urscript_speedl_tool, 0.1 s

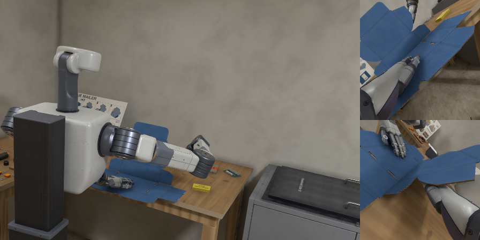R 37 753 1762, -9 99 13, -96 -12 25, 28, tips 54 104 75, 26 143 97, 4 150 106, -17 145 97, -39 121 88. L -210 819 1577, 15 97 20, -58 25 -78, 32, tips 55 -104 74, 27 -145 95, 5 -156 98, -18 -146 95, -40 -122 86. Base. Camera 1630, 3 26 97, 99 -10 0

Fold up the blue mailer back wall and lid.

speedl(in_tool([0.124, 0.026, -0.051, 0.43, 0.41, -0.13]), a=5) # right
rq_move(183) # right
set_thumb([0.000, 0.000, 0.000]) # right
set_index([0.000, 0.000, 0.000]) # right
set_middle([0.000, 0.000, 0.000]) # right
set_ring([0.000, 0.000, 0.000]) # right
set_little([0.000, 0.000, 0.000]) # right
speedl(in_tool([0.000, 0.000, 0.000, 0.00, 0.00, 0.00]), a=5) # left
rq_move(211) # left
set_thumb([0.000, 0.000, 0.000]) # left
set_index([-0.003, 0.005, 0.012]) # left
set_middle([0.000, 0.012, 0.008]) # left
set_ring([-0.003, 0.015, 0.010]) # left
set_little([0.000, 0.000, 0.000]) # left
set_base([0.000, 0.000, 0.00])
